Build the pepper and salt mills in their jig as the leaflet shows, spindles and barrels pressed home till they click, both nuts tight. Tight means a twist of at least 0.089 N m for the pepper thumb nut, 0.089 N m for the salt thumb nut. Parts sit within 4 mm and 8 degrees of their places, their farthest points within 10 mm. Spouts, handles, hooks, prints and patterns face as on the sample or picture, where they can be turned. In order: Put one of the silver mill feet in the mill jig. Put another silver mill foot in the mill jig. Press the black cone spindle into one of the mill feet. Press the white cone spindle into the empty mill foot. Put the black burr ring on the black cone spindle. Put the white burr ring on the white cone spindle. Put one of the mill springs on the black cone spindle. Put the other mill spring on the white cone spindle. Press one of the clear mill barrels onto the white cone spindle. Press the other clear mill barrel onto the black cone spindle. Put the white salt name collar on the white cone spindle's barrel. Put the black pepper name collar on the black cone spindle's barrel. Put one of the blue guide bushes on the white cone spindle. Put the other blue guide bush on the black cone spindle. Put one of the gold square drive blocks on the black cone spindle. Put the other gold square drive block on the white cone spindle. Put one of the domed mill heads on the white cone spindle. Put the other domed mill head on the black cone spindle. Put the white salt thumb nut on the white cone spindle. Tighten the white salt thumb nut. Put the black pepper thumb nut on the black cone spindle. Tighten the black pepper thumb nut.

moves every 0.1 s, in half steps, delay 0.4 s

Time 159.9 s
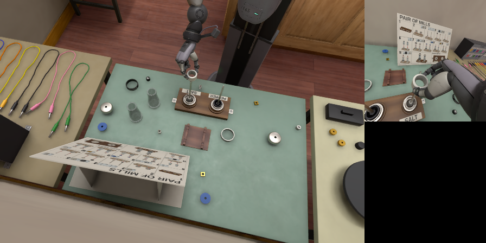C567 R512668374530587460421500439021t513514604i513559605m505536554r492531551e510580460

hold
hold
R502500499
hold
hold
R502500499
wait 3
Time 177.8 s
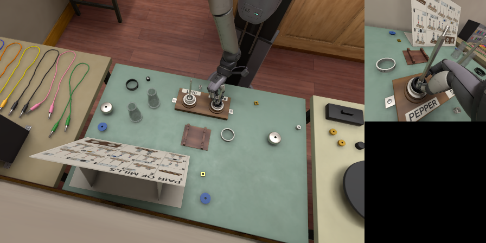C567 R544708367523587456411500454005t512526605i514551606m506536555r492531551e529605418

Rm500499503r500501503
Ri500501500m500501504r500501502
Rr500501502
hold
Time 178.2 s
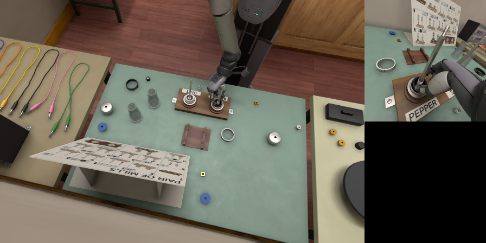C567 R544708367523587456411500454014t512520605i513558606m506536557r492532552e529605418

hold
hold
R497478511500502500500
R491460524500506500500
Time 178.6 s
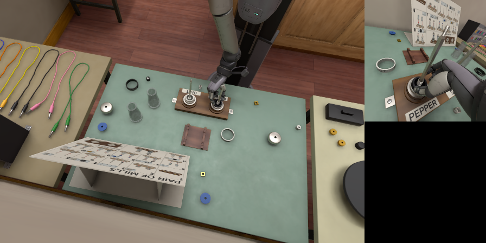C567 R544708367523587456411500454018t512518605i513562605m506536561r492533555e529605418

R485450543500518500500
R481454557500530500500
R480468565499540502500
R480482567499546502500
R478496564500548500500
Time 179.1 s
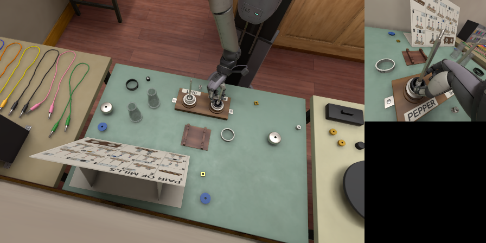C567 R543706368522587456411500455019t512518605i513562605m506537562r492533555e528603420

R478506560500548500500
R478516558500550500500
R479524556500550500500
R480530552500550500500
